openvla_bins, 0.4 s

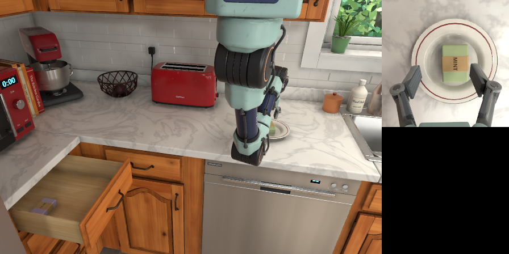R 321 -47 1191, 4 61 79, 100 1 -6, 78. Camera 800, 1 -87 -50

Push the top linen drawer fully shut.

59 143 98 141 105 113 208
